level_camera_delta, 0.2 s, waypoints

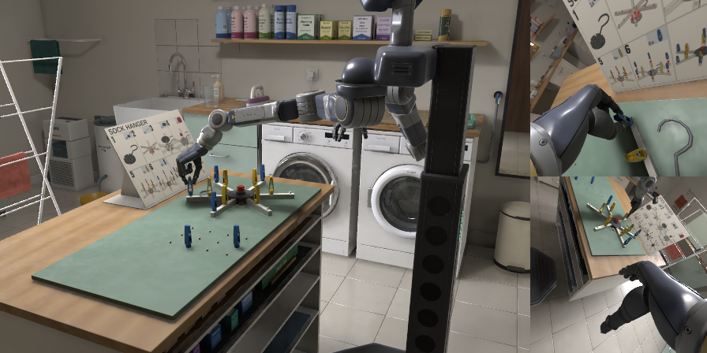R 331 431 1886, 0 100 0, -94 -1 -33, 96, tips 15 -12 123, 21 106 124, 4 106 125, -13 107 122, -28 104 102. L -259 515 1612, 0 100 0, 100 1 9, 2, tips 15 -34 124, 16 -58 125, 7 -45 64, -10 -42 57, -22 -42 52. Base. Camera 603, 0 30 95, 100 1 0

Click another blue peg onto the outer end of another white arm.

R500500500500500500500 L501513499500500499498t502487496i502513496m500500499r500500500l501500499 B500500500
